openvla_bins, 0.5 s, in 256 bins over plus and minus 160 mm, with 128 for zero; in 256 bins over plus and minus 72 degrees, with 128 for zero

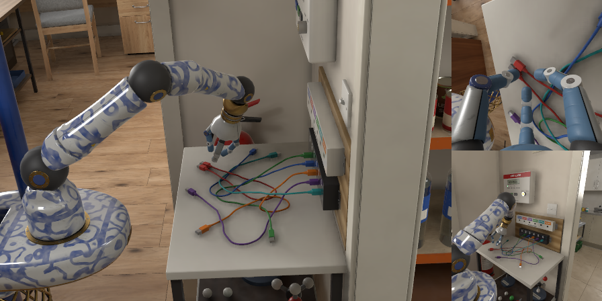R -27 7 1759, -27 68 69, 72 61 -32, 27, tips 0 -21 147, 19 11 146, -19 11 146. Base. Camera 1763, -6 -88 -48

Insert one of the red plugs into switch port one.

125 138 135 127 129 128 50 128 128 128 128 128 128 128 128 128 128 128 128
